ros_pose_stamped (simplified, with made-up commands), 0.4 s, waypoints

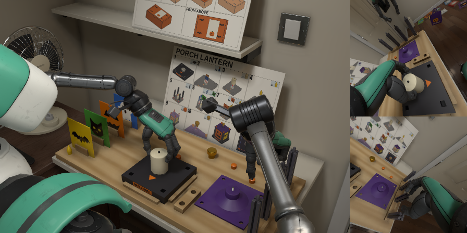R 492 -292 1045, -1 0 -100, 100 -6 -1, 40, tips 15 19 124, 24 74 125, 6 74 125, -10 40 66, -22 39 60. L 505 7 939, -1 0 -100, -23 97 0, 44, tips 15 -15 124, 24 -74 125, 7 -74 125, -10 -43 56, -22 -42 51. Base. Camera -119 -508 1556, 69 51 -52, 59 -81 0
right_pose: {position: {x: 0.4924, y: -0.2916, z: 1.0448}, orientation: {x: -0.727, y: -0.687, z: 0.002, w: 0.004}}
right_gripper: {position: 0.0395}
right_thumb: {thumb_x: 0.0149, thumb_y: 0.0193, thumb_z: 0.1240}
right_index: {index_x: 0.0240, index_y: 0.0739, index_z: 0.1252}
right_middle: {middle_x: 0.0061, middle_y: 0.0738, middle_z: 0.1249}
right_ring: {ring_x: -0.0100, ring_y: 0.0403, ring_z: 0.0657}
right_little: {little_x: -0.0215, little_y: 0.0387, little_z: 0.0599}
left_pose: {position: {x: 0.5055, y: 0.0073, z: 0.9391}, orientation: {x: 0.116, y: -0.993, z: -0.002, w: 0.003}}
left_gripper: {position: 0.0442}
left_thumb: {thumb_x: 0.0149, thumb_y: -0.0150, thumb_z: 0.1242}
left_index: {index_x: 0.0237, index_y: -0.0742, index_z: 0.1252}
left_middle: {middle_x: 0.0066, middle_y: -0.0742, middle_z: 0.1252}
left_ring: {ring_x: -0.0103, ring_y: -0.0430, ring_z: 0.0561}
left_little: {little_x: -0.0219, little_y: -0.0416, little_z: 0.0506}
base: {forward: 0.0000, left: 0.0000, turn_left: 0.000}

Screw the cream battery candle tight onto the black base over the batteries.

right_pose: {position: {x: 0.4926, y: -0.2916, z: 1.0447}, orientation: {x: -0.727, y: -0.687, z: 0.002, w: 0.004}}
right_gripper: {position: 0.0394}
right_thumb: {thumb_x: 0.0150, thumb_y: 0.0194, thumb_z: 0.1240}
right_index: {index_x: 0.0240, index_y: 0.0737, index_z: 0.1251}
right_middle: {middle_x: 0.0061, middle_y: 0.0739, middle_z: 0.1249}
right_ring: {ring_x: -0.0101, ring_y: 0.0403, ring_z: 0.0656}
right_little: {little_x: -0.0213, little_y: 0.0386, little_z: 0.0599}
left_pose: {position: {x: 0.5056, y: 0.0069, z: 0.9377}, orientation: {x: -0.302, y: -0.953, z: -0.001, w: 0.002}}
left_gripper: {position: 0.0293}
left_thumb: {thumb_x: 0.0152, thumb_y: -0.0327, thumb_z: 0.1212}
left_index: {index_x: 0.0229, index_y: -0.0654, index_z: 0.1240}
left_middle: {middle_x: 0.0065, middle_y: -0.0659, middle_z: 0.1232}
left_ring: {ring_x: -0.0106, ring_y: -0.0424, ring_z: 0.0558}
left_little: {little_x: -0.0215, little_y: -0.0416, little_z: 0.0506}
base: {forward: 0.0000, left: 0.0002, turn_left: 0.000}
